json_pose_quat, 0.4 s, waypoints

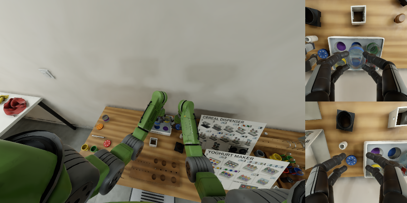R 498 -125 143, 0 0 -100, 4 100 0, 48, tips 18 -32 147, 18 32 146, -18 32 146, -18 -32 147. L 519 38 173, -1 0 -100, 5 100 0, 31, tips 18 23 147, 18 -25 147, -18 -23 146, -18 22 146. Base. Camera 110 12 880, 63 10 -77, 16 -99 0
{"right": {"position": [0.498, -0.125, 0.143], "rotation": [0.001, -0.019, -1.000, -0.001], "gripper": 0.048, "thumb": [0.018, -0.032, 0.147], "index": [0.018, 0.032, 0.146], "middle": [-0.018, 0.032, 0.146], "ring": [-0.018, -0.032, 0.147]}, "left": {"position": [0.519, 0.038, 0.173], "rotation": [0.004, -0.025, -1.000, -0.001], "gripper": 0.031, "thumb": [0.018, 0.023, 0.147], "index": [0.018, -0.025, 0.147], "middle": [-0.018, -0.023, 0.146], "ring": [-0.018, 0.022, 0.146]}, "base": [0.000, 0.000, 0.000]}

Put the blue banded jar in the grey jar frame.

{"right": {"gripper": 0.047, "thumb": [0.018, -0.031, 0.147], "middle": [-0.018, 0.032, 0.147], "ring": [-0.018, -0.033, 0.147]}, "left": {"position": [0.522, 0.038, 0.134], "rotation": [0.000, -0.025, -1.000, -0.002], "gripper": 0.016, "thumb": [0.017, 0.010, 0.142], "index": [0.021, -0.003, 0.139], "middle": [-0.015, -0.003, 0.139], "ring": [-0.015, 0.003, 0.139]}}
